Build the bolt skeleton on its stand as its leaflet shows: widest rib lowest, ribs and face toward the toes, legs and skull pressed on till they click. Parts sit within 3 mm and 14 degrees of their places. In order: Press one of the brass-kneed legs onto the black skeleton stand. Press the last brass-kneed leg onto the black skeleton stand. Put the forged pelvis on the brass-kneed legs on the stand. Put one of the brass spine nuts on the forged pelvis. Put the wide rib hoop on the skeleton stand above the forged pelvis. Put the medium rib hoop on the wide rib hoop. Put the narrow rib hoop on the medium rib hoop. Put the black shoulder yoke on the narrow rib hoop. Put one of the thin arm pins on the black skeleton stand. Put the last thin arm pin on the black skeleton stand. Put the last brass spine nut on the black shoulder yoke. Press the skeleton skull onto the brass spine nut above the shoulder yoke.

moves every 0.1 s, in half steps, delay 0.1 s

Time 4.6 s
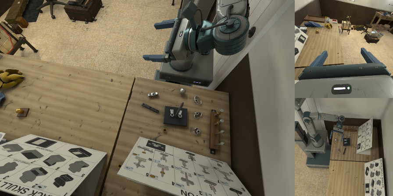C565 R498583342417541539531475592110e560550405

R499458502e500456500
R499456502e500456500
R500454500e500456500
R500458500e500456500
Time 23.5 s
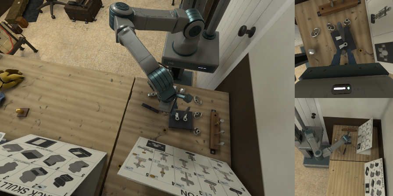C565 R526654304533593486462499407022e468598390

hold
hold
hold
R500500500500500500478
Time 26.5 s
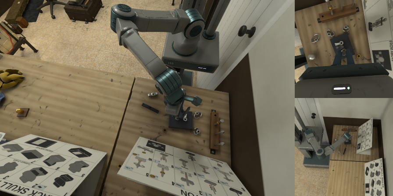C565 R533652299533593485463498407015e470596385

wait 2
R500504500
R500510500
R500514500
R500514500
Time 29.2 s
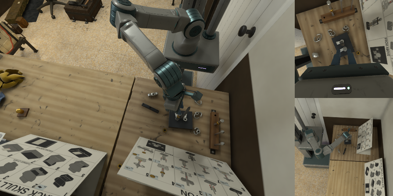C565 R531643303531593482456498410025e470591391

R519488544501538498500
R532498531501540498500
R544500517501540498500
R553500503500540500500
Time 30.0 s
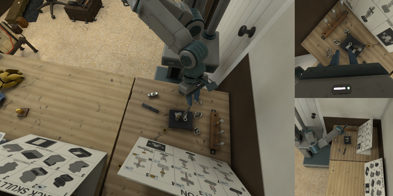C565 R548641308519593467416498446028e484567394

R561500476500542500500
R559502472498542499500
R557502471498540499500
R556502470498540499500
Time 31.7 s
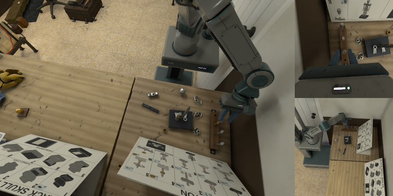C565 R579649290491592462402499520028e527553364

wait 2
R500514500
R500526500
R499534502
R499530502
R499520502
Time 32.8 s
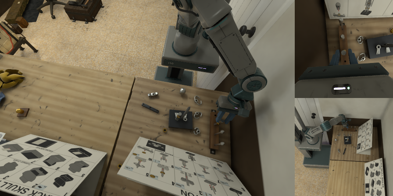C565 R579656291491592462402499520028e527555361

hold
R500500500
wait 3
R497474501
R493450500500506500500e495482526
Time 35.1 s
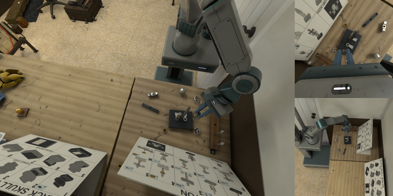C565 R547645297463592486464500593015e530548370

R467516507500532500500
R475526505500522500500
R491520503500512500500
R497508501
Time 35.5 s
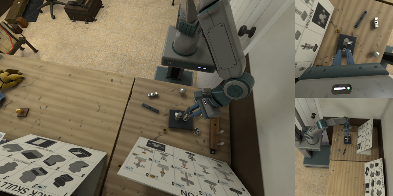C565 R541648298461592493483500599015e529549368

hold
R500500500
hold
hold
hold
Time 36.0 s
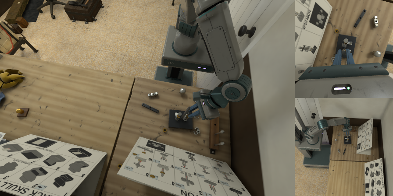C565 R541649298461592494484500599015e529549368

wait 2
R500506500500498500500
R500512500
R500516500500498500500
R500512500
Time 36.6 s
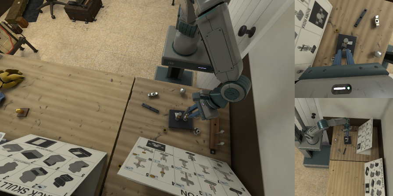C565 R541651298461592493483500599015e528550367

R500508500
hold
hold
hold
R500504500e493506496
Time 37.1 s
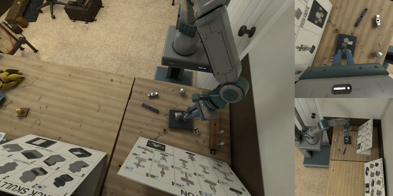C565 R541652298461592493483500599015e528550367

R500510500
R500514500
R500512500
R499512502
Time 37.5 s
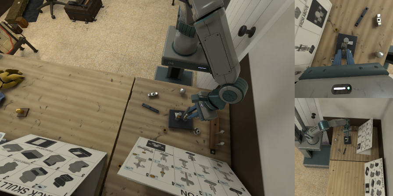C565 R541653298461592493483500599015e527551366

hold
hold
R500504500
R500498500
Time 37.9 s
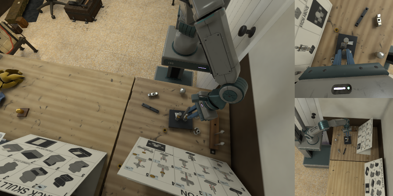C565 R541653298460592493483501599015e528551366

hold
R499496502
hold
hold
R502496501502500501515
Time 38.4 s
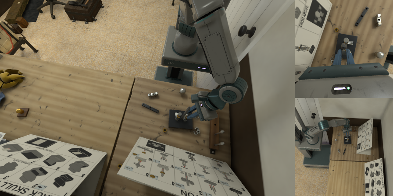C565 R541653298461592493483500599015e527551366

R502496501502500501508
hold
hold
hold
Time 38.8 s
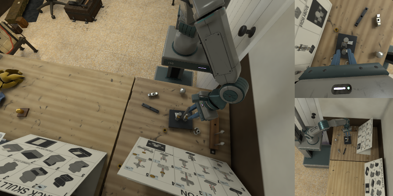C565 R541653298461592493483500599023e528551366

hold
R506476502
R513452506500498500505
R511442517500488500500
R500454529500478500506
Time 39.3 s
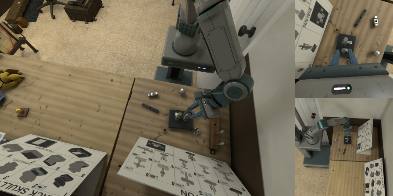C565 R543645299461592492480500598028e529548371

R486478539501468498500
R479498543501464498506
R475512546501462498500
R477514547501462498507e501476565
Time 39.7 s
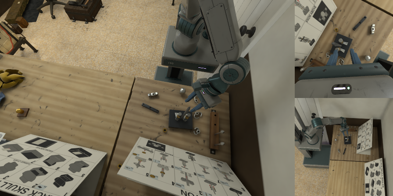C565 R540644308464592484458499591040e530541384

R475514548500460500500e505478565
R475514546500460500506
R474514543501462498500
R473514542501462498505
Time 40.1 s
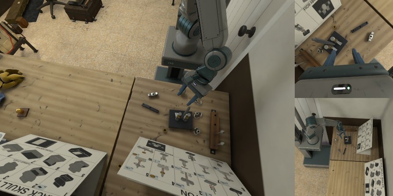C565 R535646317470592476435499576053e532537396

R469514540501462498500
R467516536500462500504
R466518530500462500500
R463518528503460499503
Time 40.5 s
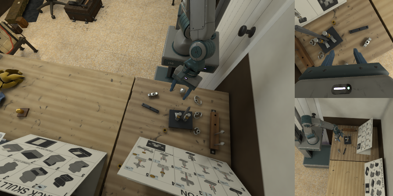C565 R529650324478593470417499556062e534535405

R459518526503460499500
R457518522501462498503
R456520519500462500500
R455522518500462500500
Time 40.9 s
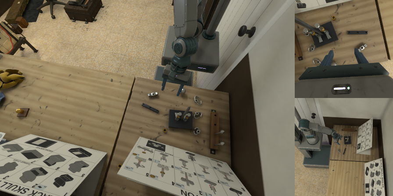C565 R521654329487593466405498531068e522538412

R453522517502462501500
R452522514503462499504
R452522514503462499500
R453524517500462500503
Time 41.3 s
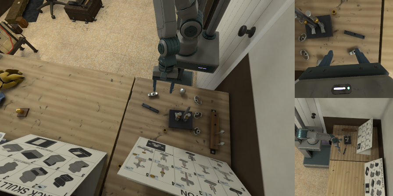C565 R511658332497594466400498505072e502547420

R453528517500462500500
R457534515500464500500
R467542510503474499500
R482544505502486501500
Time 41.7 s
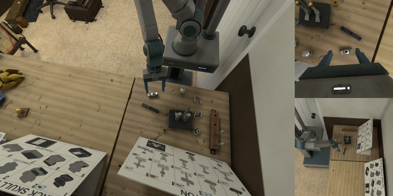C565 R503665335505594466402499482075e486561427

R496530502502494501500
R499512502
R499500502500500500500
hold
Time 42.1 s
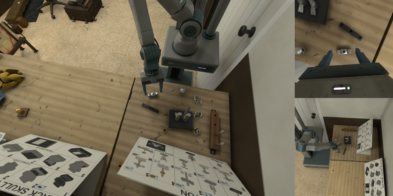C565 R502669336506594467402499479075e485562425

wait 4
R500514500
R500528500
R501534498
R503530499
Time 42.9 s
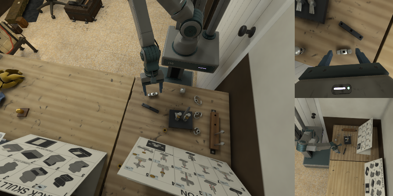C565 R502672336506594467402499479075e484563422

R502518501
hold
hold
R500500500500500500460
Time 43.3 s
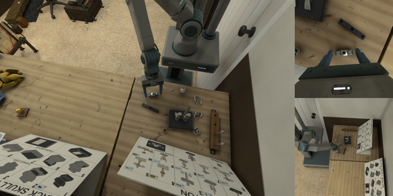C565 R502675336506594467402499479075e483563421

R500500500500500500460
R500500500500500500460
R500500500500500500490
R500500500500500500490
R500500500500500500490
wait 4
R501472498500502500500
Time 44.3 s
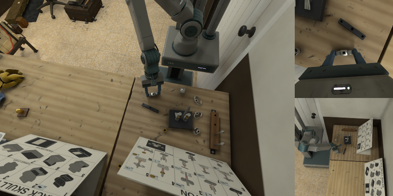C565 R502675336506594467402499479058e483563420

R505444492
R520422477500506500500
R537416462500510500500
R548414448500512500500
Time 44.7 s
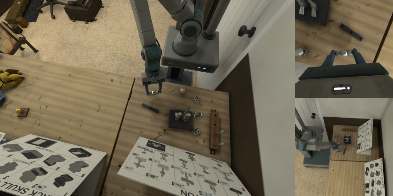C565 R505664333505594467402499482058e489558423

R553414444500514500500
R554416442498514499500
R554416442498514499500
R553416444500514500500
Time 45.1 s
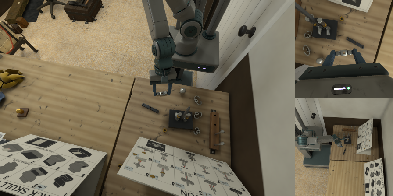C565 R515647322502594466400499491058e498550417

R553416444500514500500
R554418442500514500500
R556420441500514500500
R558428437500512500500
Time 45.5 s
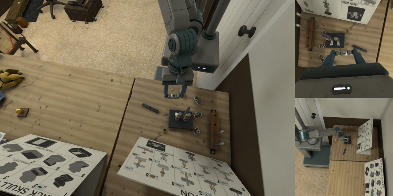C565 R526631310498594466400498501058e506545409

R558440440500512500500
R545470453500510500500
R530498469
R513510484497502501500
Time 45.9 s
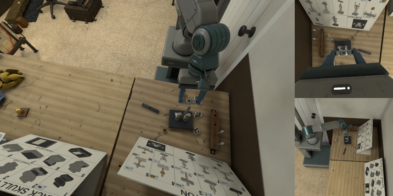C565 R536621300495594467400498509058e513543399

hold
hold
R500500500
hold
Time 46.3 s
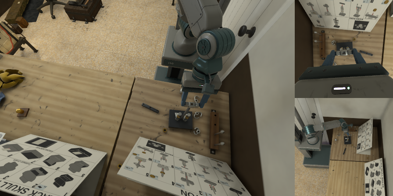C565 R537622298495594466400498510058e514543399

hold
hold
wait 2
R500506500
R500514500501502498500
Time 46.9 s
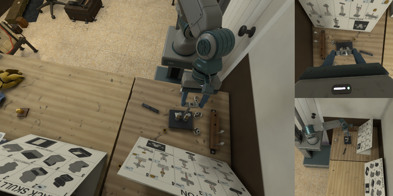C565 R537623298495594466400498510058e513543398

R500520500
R500520500
R499520502
R499518502
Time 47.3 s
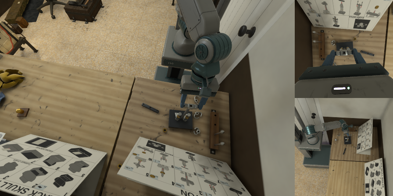C565 R537627298495594466401499510058e513544397

R500512500
hold
hold
hold
R500516500
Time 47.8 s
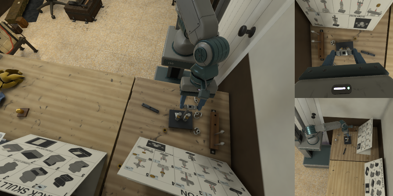C565 R537629298495594466401499510058e513544396

R500534500
R500544500
R499544502
R499542502
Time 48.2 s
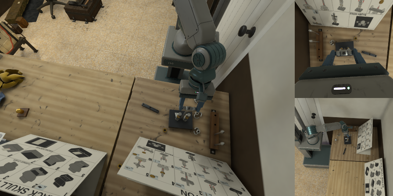C565 R537635298495594466401499510058e512545393

R499544502
R500542500
R500540500
R502532501
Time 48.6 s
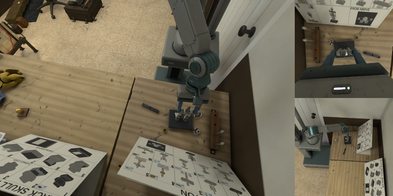C565 R537644298495594466401499510058e512547389

R500522500
hold
R500502500
hold
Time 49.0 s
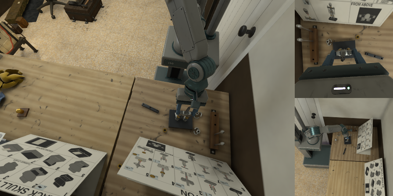C565 R537648298495594466401499510058e512547388

hold
R500500500500500500514
R500500500500500500508
hold
hold
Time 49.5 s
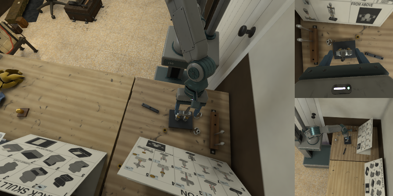C565 R537648298495594466401499510072e512547388

hold
hold
hold
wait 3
R500474507
